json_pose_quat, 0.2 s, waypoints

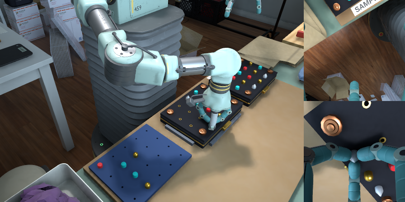R 534 -117 70, 0 1 -100, -51 86 0, 11, tips 0 -13 133, 12 7 133, -12 7 133. L 343 296 304, 0 0 -100, 0 -100 0, 142, tips 0 82 147, 71 -41 147, -71 -41 147. Base. Camera 796 -679 661, -53 55 -64, 72 70 1
{"right": {"position": [0.534, -0.117, 0.070], "rotation": [0.001, -0.265, 0.964, 0.002], "gripper": 0.011, "thumb": [0.000, -0.013, 0.133], "index": [0.012, 0.007, 0.133], "middle": [-0.012, 0.007, 0.133]}, "left": {"position": [0.343, 0.296, 0.304], "rotation": [0.001, 1.000, 0.000, -0.001], "gripper": 0.142, "thumb": [0.000, 0.082, 0.147], "index": [0.071, -0.041, 0.147], "middle": [-0.071, -0.041, 0.147]}, "base": [0.000, 0.000, 0.000]}

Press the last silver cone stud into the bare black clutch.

{"right": {"position": [0.534, -0.117, 0.071], "rotation": [0.000, -0.265, 0.964, 0.002], "gripper": 0.000, "index": [0.011, 0.007, 0.132], "middle": [-0.011, 0.006, 0.132]}, "left": {"rotation": [0.000, 1.000, 0.000, -0.001]}}
